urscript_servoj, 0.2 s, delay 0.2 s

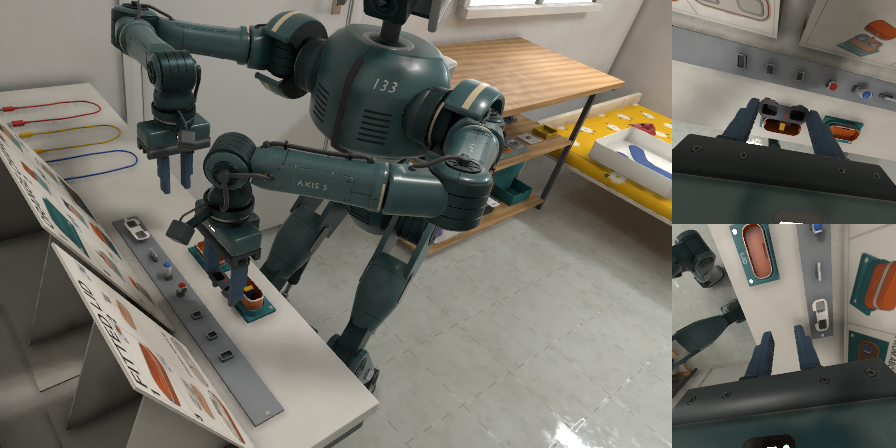R joints 95 42 -85 109 -83 96 -8, 425 -152 892, -1 1 -100, 97 -26 -1, 28. L joints 98 19 -95 79 97 -89 44, 519 65 865, 1 1 -100, -26 -97 -1, 63. Torso joints 265. Base. Camera 959 471 1429, -72 -38 -58, -57 80 17
servoj([1.6595, 0.7302, -1.4874, 1.8954, -1.4503, 1.6787, -0.1342]) # right
rq_move(191) # right
servoj([1.7037, 0.3330, -1.6641, 1.3743, 1.6946, -1.5487, 0.7694]) # left
rq_move(109) # left
set_torso([0.265])
set_base([0.000, 0.000, 0.0000])

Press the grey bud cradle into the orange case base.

servoj([1.6617, 0.7299, -1.4860, 1.8943, -1.4490, 1.6803, -0.1344]) # right
servoj([1.7109, 0.4253, -1.6695, 1.6219, 1.6942, -1.5303, 0.9229]) # left
rq_move(132) # left
